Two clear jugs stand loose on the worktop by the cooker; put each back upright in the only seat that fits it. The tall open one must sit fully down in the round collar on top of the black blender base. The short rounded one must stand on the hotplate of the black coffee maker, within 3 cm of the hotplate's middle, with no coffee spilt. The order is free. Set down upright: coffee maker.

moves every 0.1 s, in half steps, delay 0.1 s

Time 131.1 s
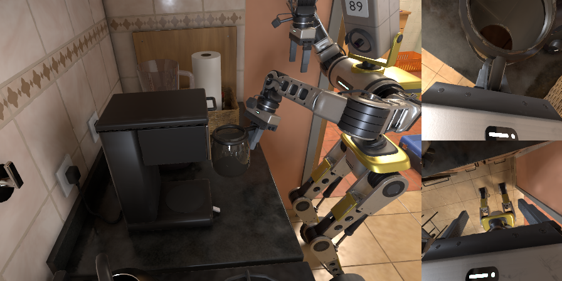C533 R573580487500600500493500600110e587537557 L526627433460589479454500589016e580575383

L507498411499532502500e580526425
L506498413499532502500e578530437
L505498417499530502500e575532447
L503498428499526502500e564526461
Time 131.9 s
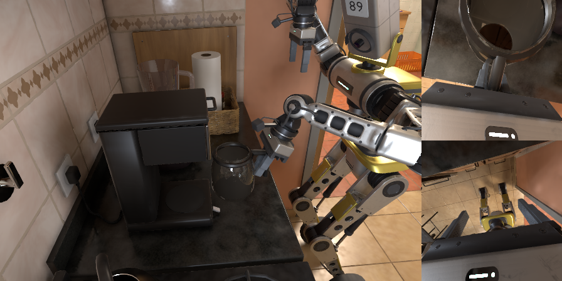C533 R573580487500600500493500600110e587537557 L528627403455589496491500600016e608585361

L499498494499502502500
hold
hold
L502498501
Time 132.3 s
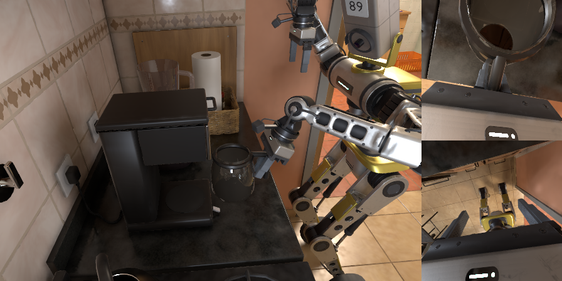C533 R573580487500600500493500600110e587537557 L528627401455589496492500600016e610586360

hold
L494498501
L483498499
L468498498
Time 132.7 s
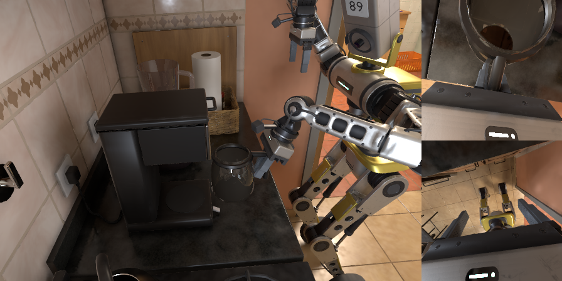C533 R573580487500600500493500600110e587537557 L527627401455589496492500600016e609586360

L454496497
L441496497
L434496496500500503500
L430498495
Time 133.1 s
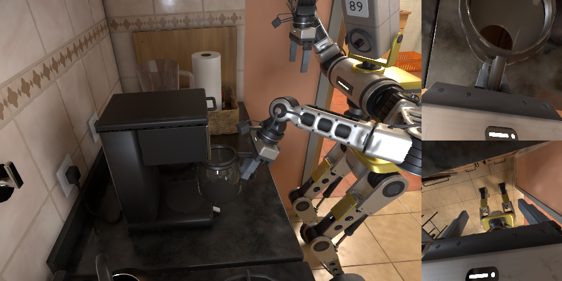C533 R573580487500600500493500600110e587537557 L516628401455589496492500600016e603585363

L430496495
L434498496e455492531
L440500495e462492529
L454504497
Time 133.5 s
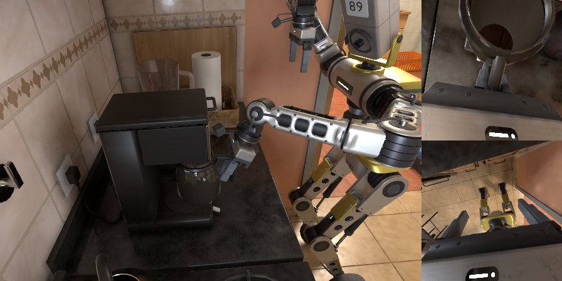C533 R573580487500600500493500600110e587537557 L502628400455589497492500600016e593584369

L476512499
L491512498
hold
hold
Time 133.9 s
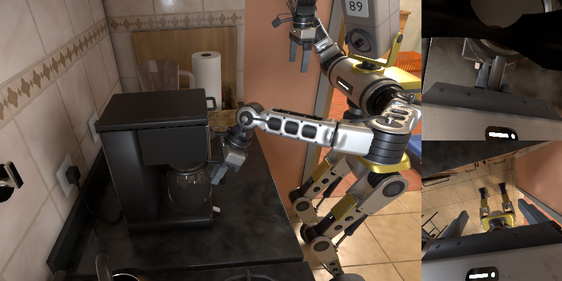C533 R573580487500600500493500600110e587537557 L497630399454589497493500600016e588584373

hold
L500502500500500500540
L500502500500500500540
L500502500500500500533
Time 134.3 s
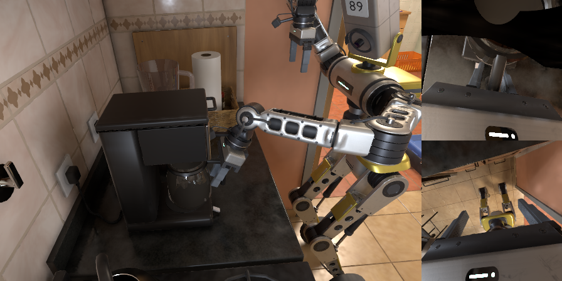C533 R573580487500600500493500600110e587537557 L497630399454589497493500600048e588584372

L500500500
hold
hold
L502498501
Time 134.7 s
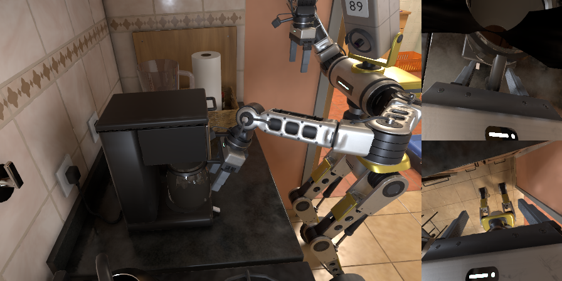C533 R573580487500600500493500600110e587537557 L497630399454589497493500600066e588584372

L506490502
L512478502
L520460501
L527446501
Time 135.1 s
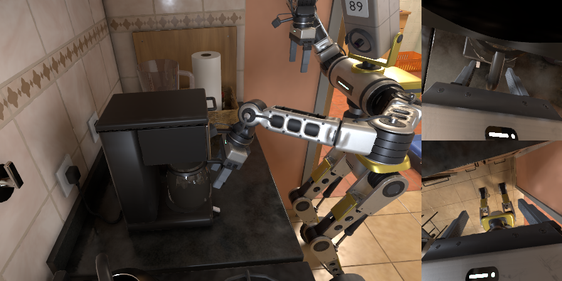C533 R573580487500600500493500600110e587537557 L499627399454589497492500600066e589584372

L537434501
L546430503
L560442505e536478483
L572460506
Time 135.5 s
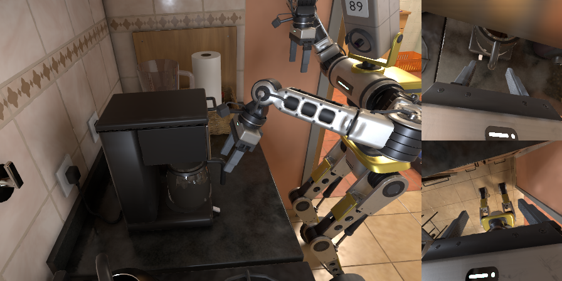C533 R573580487500600500493500600110e587537557 L507613400454589497493500600066e594580369

L572474506
L562482503
L544492502500500497500
L529496502
